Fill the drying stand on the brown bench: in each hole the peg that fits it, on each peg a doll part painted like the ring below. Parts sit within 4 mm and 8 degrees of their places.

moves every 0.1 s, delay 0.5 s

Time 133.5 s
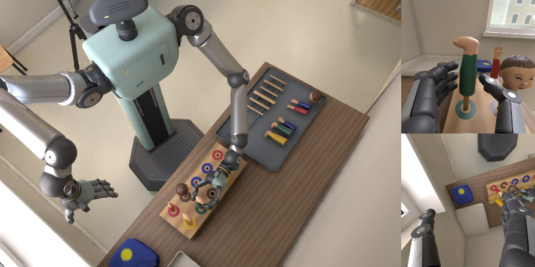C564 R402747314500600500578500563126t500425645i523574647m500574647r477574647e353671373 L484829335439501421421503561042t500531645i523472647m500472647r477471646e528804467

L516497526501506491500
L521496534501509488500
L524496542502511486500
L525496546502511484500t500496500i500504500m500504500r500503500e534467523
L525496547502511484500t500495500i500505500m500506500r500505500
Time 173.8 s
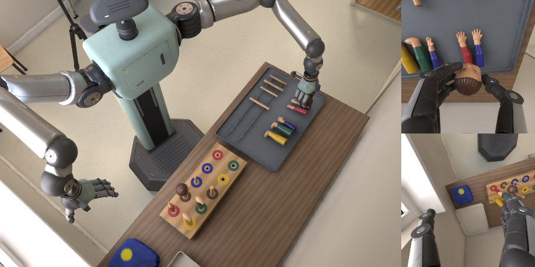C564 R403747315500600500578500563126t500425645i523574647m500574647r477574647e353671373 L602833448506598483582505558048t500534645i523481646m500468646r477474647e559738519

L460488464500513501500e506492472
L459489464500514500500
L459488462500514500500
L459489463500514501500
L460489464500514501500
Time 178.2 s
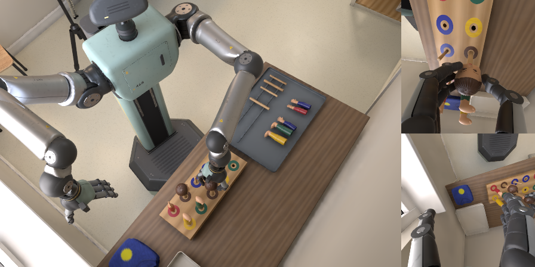C564 R402747314500600500578500563126t500425645i523574647m500574647r477574647e352671373 L495816350485598491579506439048t500534645i523481646m500468646r477474647e531727424

L500503501
L500504502
L500504502
L500504502
L500505501
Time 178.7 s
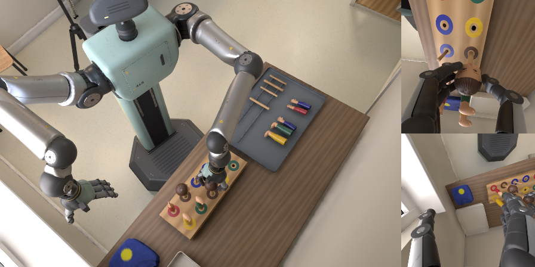C564 R402747314500600500578500563126t500425645i523574647m500574647r477574647e352671373 L495817350485598491579506439048t500534645i523481646m500468646r477474647e531727424

L500505501
L500505502
L500505502
L500505502e495500496
L500504502e496499497
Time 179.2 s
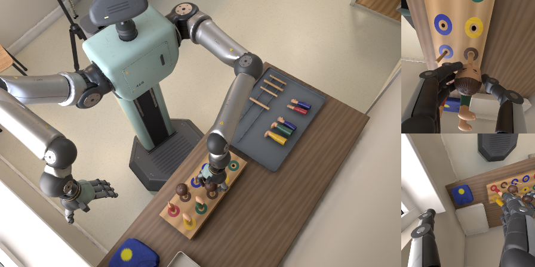C564 R402747314500600500578500563126t500425645i523574647m500574647r477574647e352671373 L495820350485598491579506439048t500534645i523481646m500468646r477474647e531729424

L500502502e496501497
Le498504498
L500499501
hold
hold
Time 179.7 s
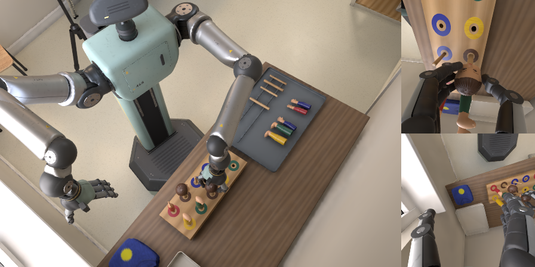C564 R402747314500600500578500563126t500425645i523574647m500574647r477574647e352671373 L495823349485598491579506439048t500534645i523481646m500468646r477474647e530730423

hold
hold
R500499502
Lt500491498i500503499m500505499r500507498
Lt500498500i500501500m500501500r500502500
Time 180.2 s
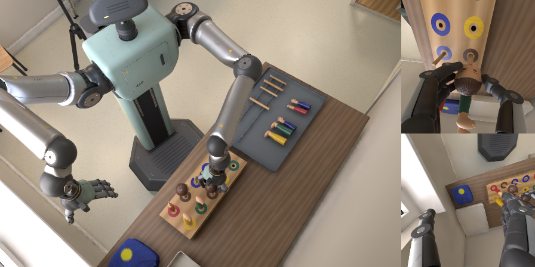C564 R402748314500600500578500563126t500425645i523574647m500574647r477574647e352671373 L495823349485598491579506439050t500535645i523481646m500467646r477474647e530730423

Lt500501500i500499500m500499500r500499500
hold
Lt500501500i500498500m500499500r500499500
L500500502m500499500r500499500
Lt500504500i500495500m500496500r500496500
Lt500508500i500488500m500493500r500489500
Lt500509500i500485500m500492500r500487500
Lt500506500i500485500m500495500r500491500
Lt500501500m500498500
Lm500501500
L501497503t500499500i500496500m500500501r500498500
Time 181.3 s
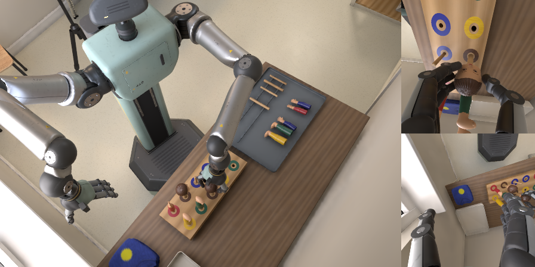C564 R402748314500600500578500563126t500425645i523574647m500574647r477574647e352671373 L495823350485598491579506439057t500538645i523476646m500463647r477469647e530730423

L503492505500499500500m500500501
L507487509500497500500m500499500r500499500
L513482517500492500500m500500499
L519480524501488500500
L527482531501486500500
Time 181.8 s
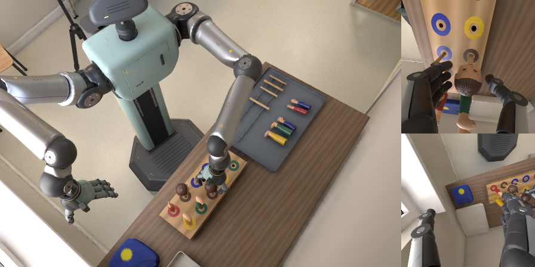C564 R402748314500600500578500563126t500425645i523574647m500574647r477574647e352671373 L495823350485598491579506439066t500543645i523461646m500459647r477460647e531730424

L533486535500485500500t500498500i500503500m500502500r500502500e528493536
L535492537500484501500t500494500i500506500m500506500r500506500e527496539
L536497538501484501500t500491500i500509500m500509500r500509500
L536501538501484500500t500488500i500511500m500511500r500511500
L536504537501484500500t500488500i500512500m500512500r500512500
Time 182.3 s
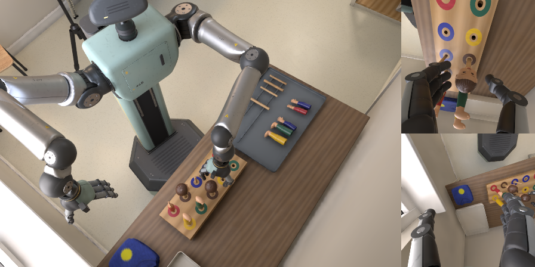C564 R402748314500600500578500563126t500425645i523574647m500574647r477574647e352671373 L502815357487599489587506450066t500543645i523459646m500459646r477459647e541726434

L536508537501484500500t500499500i500501500m500501500r500501500
L535510536500484500500t500494499i500503500m500503500r500503499
L535512536500484500500t500498500r500502500e512507539
L536513536501484501500t500495500i500505500m500505500r500505500e509505537
L535514535501484501500t500499500i500501500m500501500r500501500
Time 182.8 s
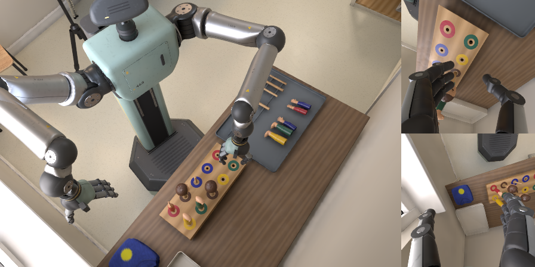C564 R402747314500600500578500563126t500425645i523574647m500574647r477574647e353671373 L525813378491599486598507482045t500532645i523471646m500470646r477470647e555726456

L534516534500484500500t500494499i500503500m500503500r500503500
L535518535500484500500t500498500m500501500
L534518534501484500500t500497500i500501500
L533519533501484500500t500501500
L533520533500484500500t500501500m500501500
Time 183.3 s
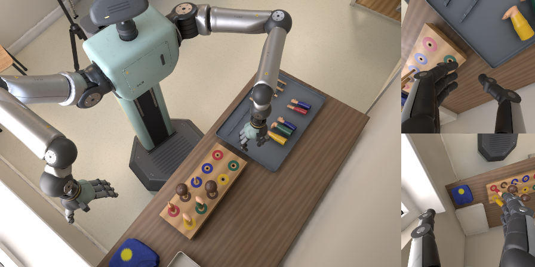C564 R402747315500600500578500563126t500425645i523574647m500574647r477574647e353671373 L545820396494599484599508512036t500528645i523475646m500474646r477474647e562730477

L534521533500484500500t500500501e498509525
L533521532500484500500e498505521
L532523532500484499500t500499500
L530523530500485499500
L528521527501485500500
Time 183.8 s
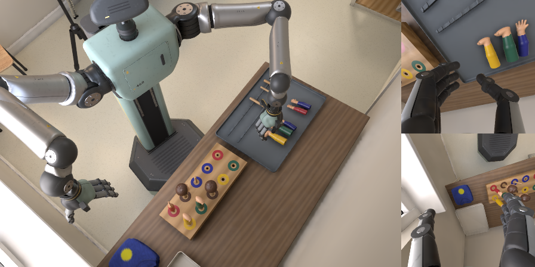C564 R402747315500600500578500563126t500425645i523574647m500574647r477574647e353671373 L565831414498599484591508542033t500526645i523476646m500475646r477476647e564737495

L523518523501487500500
L516513516500491500500
L509508511500495500500
L505504506500497499500
L502502503
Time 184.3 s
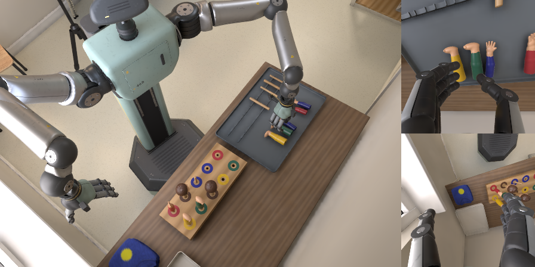C564 R402747315500600500578500563126t500425645i523574647m500574647r477574647e353671373 L582842429503599485576508564032t500525645i523476646m500476646r477476647e563741505

hold
hold
hold
hold
hold
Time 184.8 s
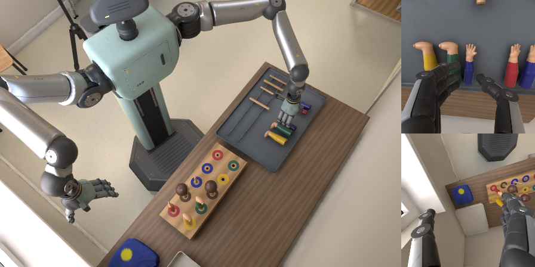C564 R403747315500600500578500563126t500425645i523574647m500574647r477574647e353671373 L589848435504599486568508573032t500525645i523476646m500476646r477476647e562743507

L498498499
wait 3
L502503498501501503500
L505507495501503505500
L506509494501503505500
L504510496501503504500
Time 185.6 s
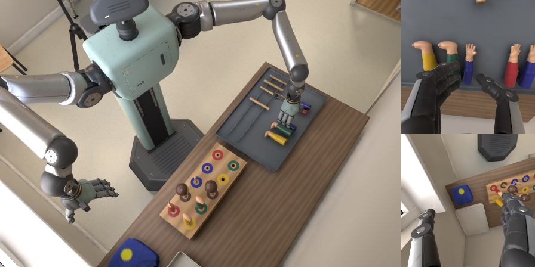C564 R403747315500600500578500563126t500425645i523574647m500574647r477574647e353671373 L589848435505599486568507573032t500525645i523476646m500476646r477476647e562743507

L501513499501502502500
L499514500
L498511501
L499506501
hold
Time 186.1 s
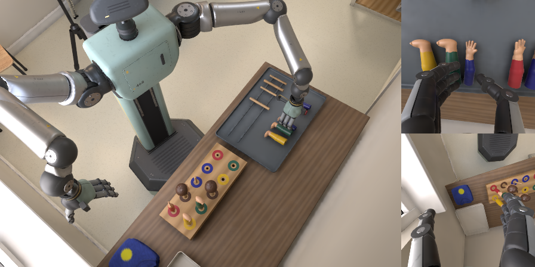C564 R403747314500600500578500563126t500425645i523574647m500574647r477574647e353671373 L591852432497599488570511571032t500525645i523476646m500476646r477476647e563745500

L499502500t500501500
Lt500500501i500501500m500501500r500502500
Lt500496501i500504500m500504500r500505500
Lm500504500r500505500
Lt500496500i500504500m500504500r500505500
